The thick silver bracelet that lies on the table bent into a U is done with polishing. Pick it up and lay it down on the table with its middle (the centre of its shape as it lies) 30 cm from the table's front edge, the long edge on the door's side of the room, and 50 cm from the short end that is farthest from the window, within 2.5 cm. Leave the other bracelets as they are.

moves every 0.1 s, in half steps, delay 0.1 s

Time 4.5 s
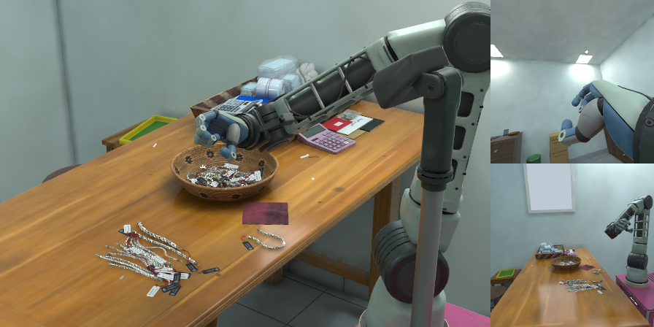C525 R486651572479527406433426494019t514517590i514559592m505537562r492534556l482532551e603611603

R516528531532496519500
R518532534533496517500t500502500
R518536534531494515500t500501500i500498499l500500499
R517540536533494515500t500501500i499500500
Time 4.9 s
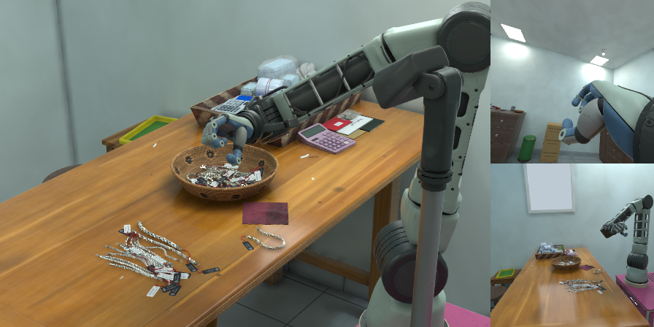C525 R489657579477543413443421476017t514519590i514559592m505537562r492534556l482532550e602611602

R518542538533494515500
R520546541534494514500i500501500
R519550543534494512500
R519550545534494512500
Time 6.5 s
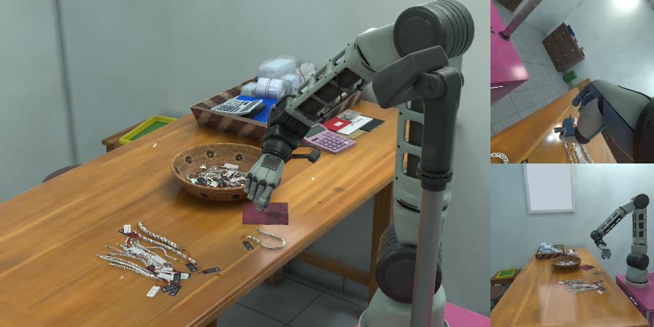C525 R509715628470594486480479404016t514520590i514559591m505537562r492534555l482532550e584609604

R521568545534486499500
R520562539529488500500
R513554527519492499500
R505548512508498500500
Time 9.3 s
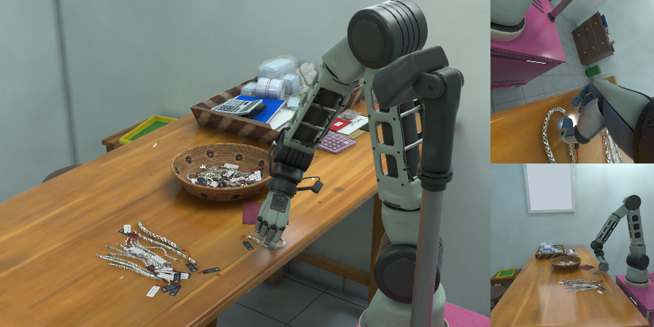C525 R513739636471596503488500401016t514520590i514559591m505537562r492534555l482532550e566611610

R501508498
R501508498
R502510501
R502510501
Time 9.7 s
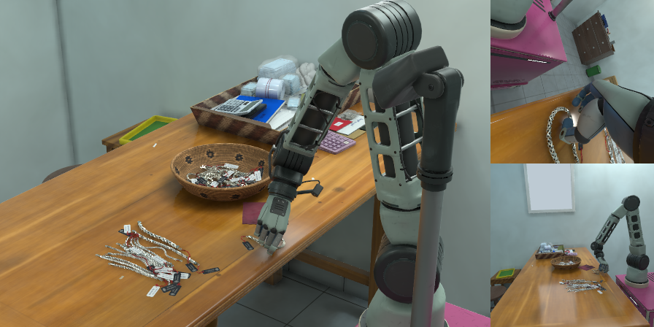C525 R513741636471596503488500401016t514520590i514559591m505537562r492534555l482532550e564611610

R501508498
R501498498i500500501
hold
hold
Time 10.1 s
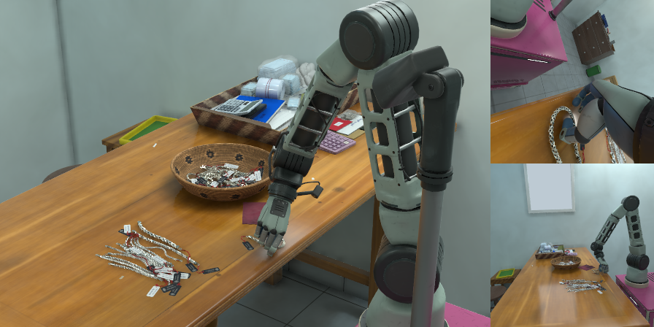C525 R513742636471596503488500401016t514520590i514559591m505537562r492534555l482532550e563611611

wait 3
Rt500505500i500496500
hold
Ri500495500
Ri500496500
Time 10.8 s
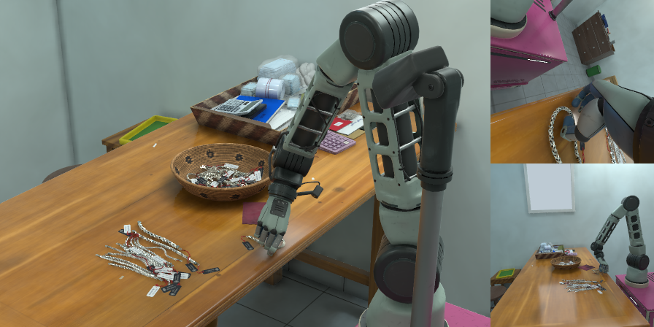C525 R513742636471596503488500401010t514524590i514556591m505537562r492534555l482532550e563611611

Ri500496500
Rt500502500i500496500
Rt500502500i500496500
Rt500503500i500496500
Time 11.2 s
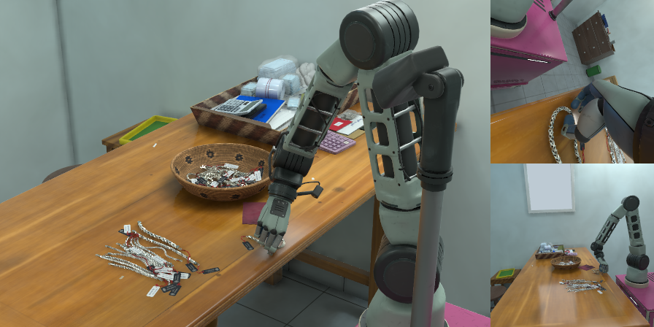C525 R513742636471596503488500401006t514526590i515552591m505537562r492534555l482532550e563611611

Rt500503500i500496501
Ri500496501
Rt500503500i500496501
Rt500503500i500495500
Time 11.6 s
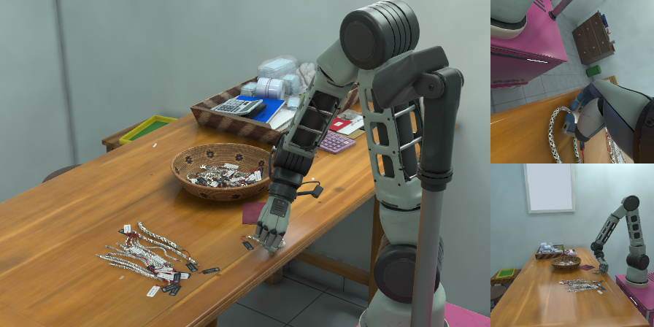C525 R513742636471596503488500401001t514529590i515548592m505537562r492534555l482532550e563611611

Rt501504500i501495500
Ri501495500
Rt500504500
Rt500505500i500495499
Rt500501499i500498499
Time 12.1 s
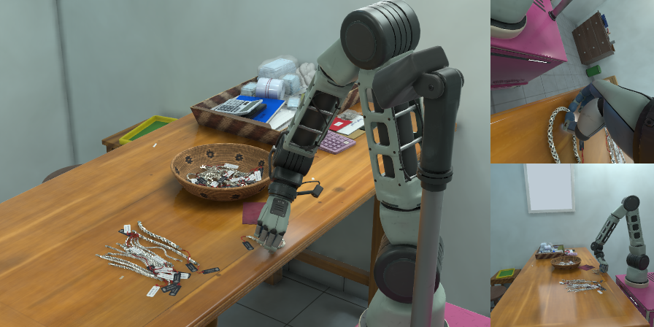C525 R513741636471596503488500401000t514531592i516545593m505537562r492534555l482532550e563611611

Rt501504497i501495497r500500499
Rt501507496i501493496m500500497r500500497l500500498
Rt501509495i501492495l501500498
R500496500t501508496l501500498
R501486498m500500497r500500498l501501498
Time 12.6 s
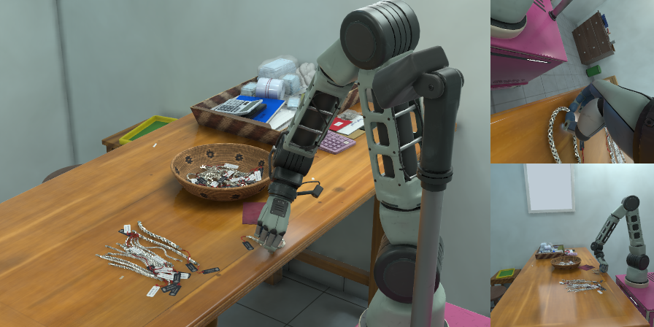C525 R513742636471596503488500401000t514531591i516545592m505537559r492534553l482533548e563611611

R501472498t501507496i501493496r500500498
R498452499t501505498i501495498m500500497r500500498l500500498
R494432500500506500500t501504498i501496498m500500498r500500498l500500498
R487420501499522502500r500501498l500501499
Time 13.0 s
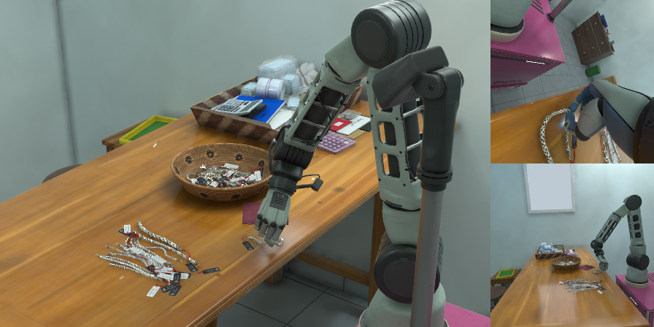C525 R513734636471596504487500401000t514531591i516545592m505537556r492534551l482533546e574609607

R481414503499532504500r500501499
R476416506497534503500
R471420507497536503500m500500501
R467426507498536506500
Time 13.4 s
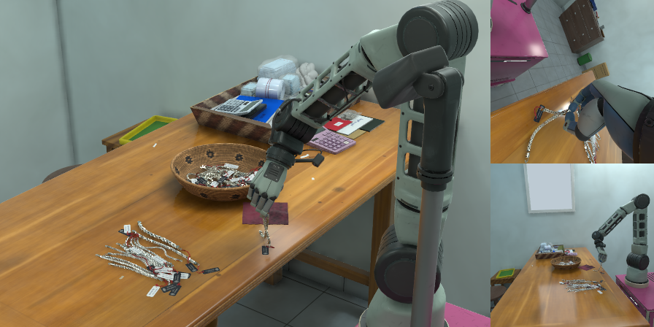C525 R508716637471595509465498407000t514531591i516545592m505537555r492535550l482534545e593609601

R462432508498534506500
R456440510497536503500
R451448513497536503500
R448456515498536506500
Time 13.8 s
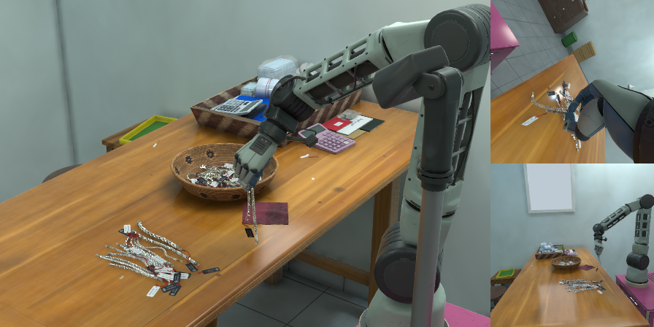C525 R500703639471595515444496418000t514531591i516545592m505537556r492535550l482534545e599610598

R448462515498534506500
R449474513499532504500t501505497i501495497
R453484512499528504500t500504498i500496498
R464490509499520504500
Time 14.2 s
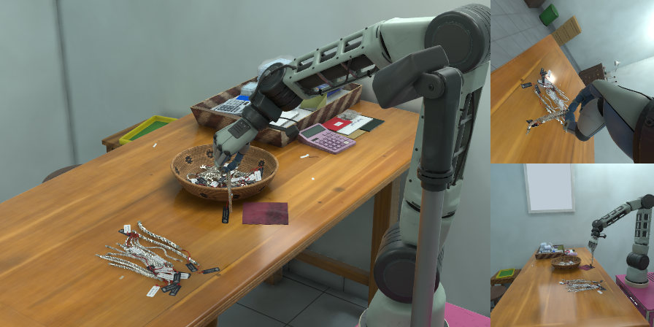C525 R487695643474594522422493438000t515531591i516544592m505537556r492535550l482534545e596610598

R478496506499514502500
R489498501i501496498
hold
hold
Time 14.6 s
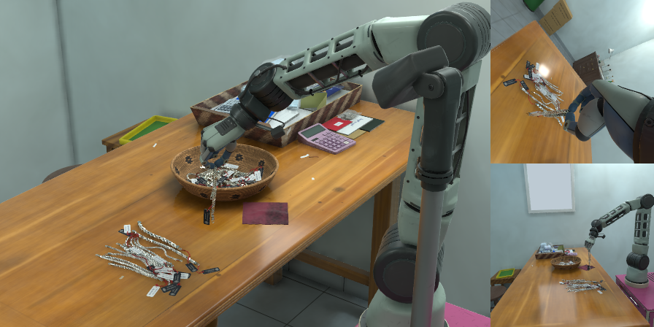C525 R482695645475594523417492444000t514531591i516545592m505537556r492535550l482534545e595610598

hold
hold
hold
hold
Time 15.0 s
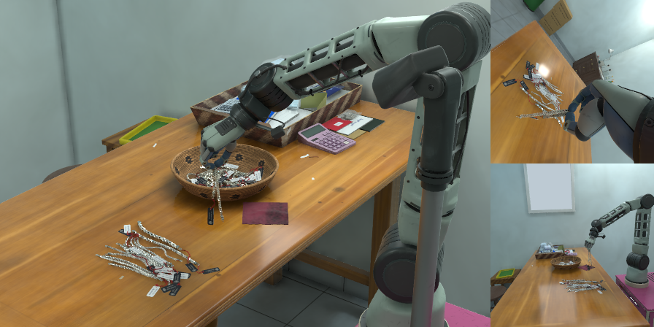C525 R482695645475594523417492444000t514531591i516545592m505537556r492535550l482534545e595610598

hold
hold
hold
hold
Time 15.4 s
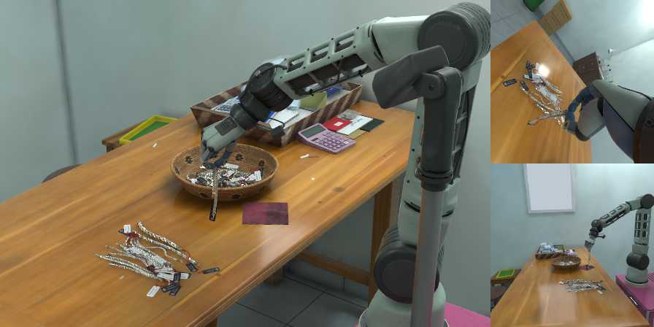C525 R482695645475594523417492444000t514531591i516545592m505537556r492535550l482534545e595610598

hold
R490510507500504500500
R479526517500506500500
R470540527499506502500
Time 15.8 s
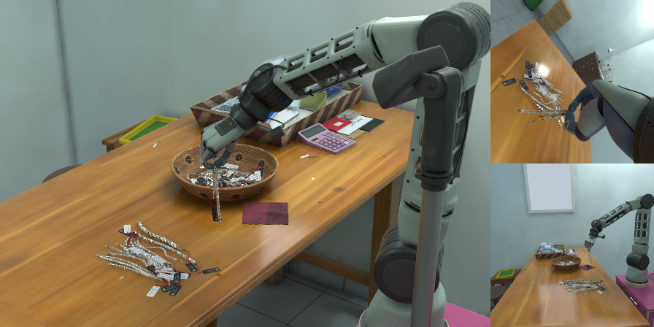C525 R481696646475594524416492446000t514531591i516545592m505537556r492535550l482534545e591609599

R462548531499508502500
R457554536500510500500
R456558538499510502500
R456558538499510502500
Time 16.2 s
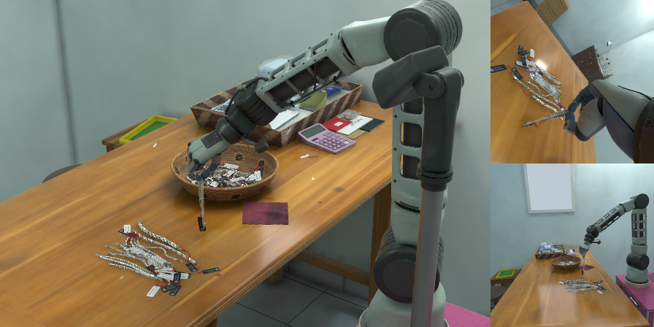C525 R472708653476594525413491451000t514531591i516545592m505537556r492535550l482534545e574609605

R454558537499508502500
R456556538501508502500
R458554538502510501500
R459548534500508500500e423522522
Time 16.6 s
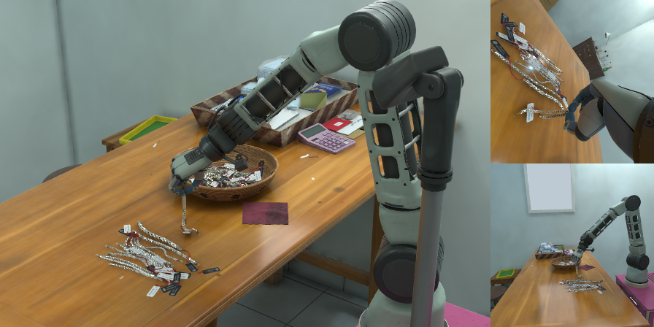C525 R462721662477594526410490457000t514531591i516545592m505537556r492535550l482534545e555613612

R462544531499504502500
R463540529
R467536530
R468532526
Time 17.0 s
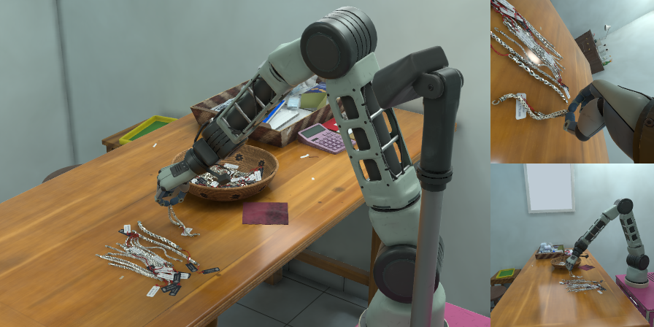C525 R454731668477594526409489460000t514531591i516545592m505537556r492535550l482534545e543617616

R470528525
R476520520
R479516517
R485510510
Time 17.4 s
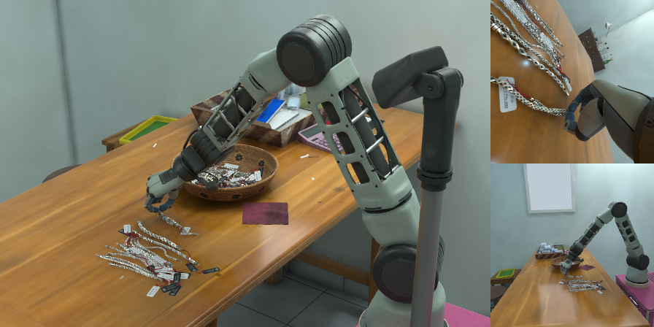C525 R447737674477594526409489460000t514531591i516545592m505537556r492535550l482534545e533622621

R490504507
hold
R500500500
hold
